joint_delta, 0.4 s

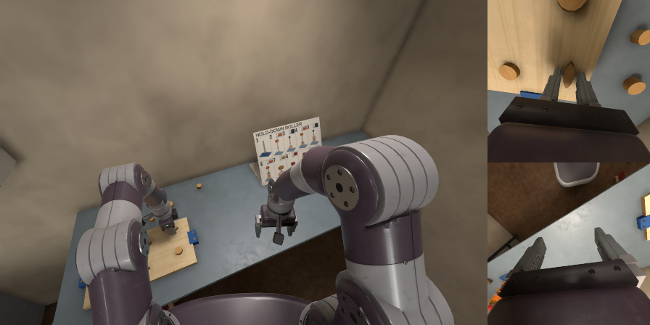R joints -15 4 22 124 0 30 15, 330 -117 248, 0 0 -100, 0 100 0, 94. L joints 15 53 25 80 1 22 -85, 471 298 37, 0 -1 -100, 94 35 0, 32. Torso joints 829. Base. Camera 25 -3 860, 72 -3 -69, -5 -100 0

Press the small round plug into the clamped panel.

R500500500500500500501500 L512451485520500544543505 B500500500
